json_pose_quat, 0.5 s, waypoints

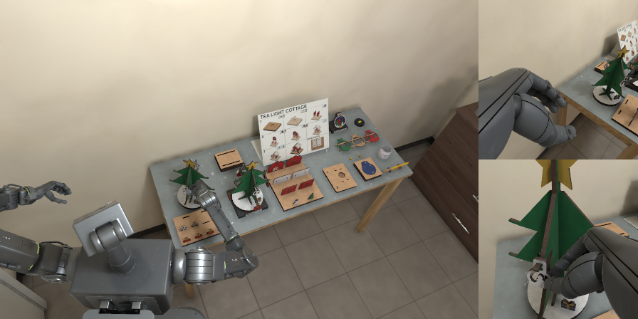R 557 -127 985, 17 62 -76, 96 -28 -1, 0, tips 13 30 105, 14 45 106, 6 37 56, -8 34 50, -18 34 46. L 372 313 1219, -6 -64 -76, -100 9 0, 27, tips 13 -20 105, 18 -59 106, 4 -59 105, -10 -59 102, -23 -61 92. Base. Camera -323 -280 2436, 59 -4 -80, 0 -100 5
{"right": {"position": [0.557, -0.127, 0.985], "rotation": [0.210, -0.752, -0.562, -0.273], "gripper": 0.000, "thumb": [0.013, 0.030, 0.105], "index": [0.014, 0.045, 0.106], "middle": [0.006, 0.037, 0.056], "ring": [-0.008, 0.034, 0.050], "little": [-0.018, 0.034, 0.046]}, "left": {"position": [0.372, 0.313, 1.219], "rotation": [0.254, 0.632, -0.694, 0.232], "gripper": 0.027, "thumb": [0.013, -0.020, 0.105], "index": [0.018, -0.059, 0.106], "middle": [0.004, -0.059, 0.105], "ring": [-0.010, -0.059, 0.102], "little": [-0.023, -0.061, 0.092]}, "base": [0.000, 0.000, 0.000]}

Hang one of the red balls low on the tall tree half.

{"right": {"gripper": 0.008, "thumb": [0.013, 0.025, 0.105], "index": [0.012, 0.054, 0.106], "middle": [0.006, 0.037, 0.061], "ring": [-0.008, 0.034, 0.055], "little": [-0.018, 0.033, 0.050]}, "left": {"position": [0.372, 0.314, 1.219], "index": [0.018, -0.059, 0.105]}}
